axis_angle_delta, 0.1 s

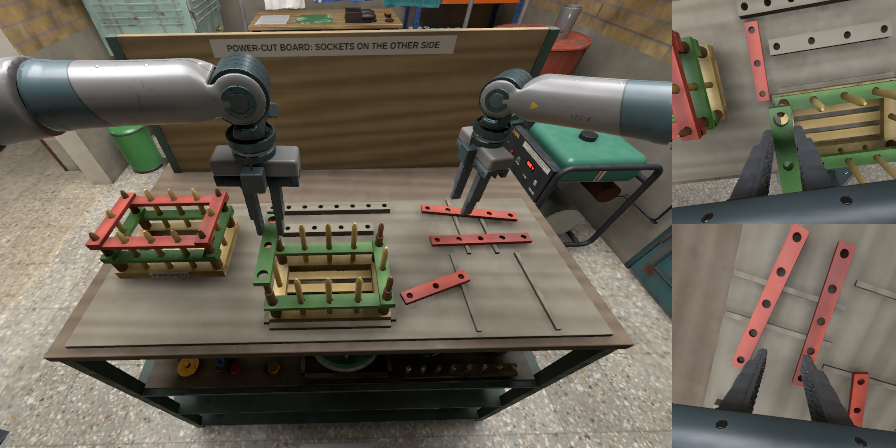R 666 -327 112, -1 0 -100, -99 -15 1, 46. L 530 106 183, 0 3 -100, 0 -100 -3, 27. Base. Camera 150 -16 593, 68 -1 -73, -2 -100 -1

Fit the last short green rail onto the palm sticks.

right position: 3.1 -3.8 -1.7; rotation: -0.04 -0.04 -1.00 11.5
left position: 0.0 0.0 0.0; rotation: -0.33 0.94 0.11 0.1; gripper: 0.0
base: 0.0 0.0 0.0
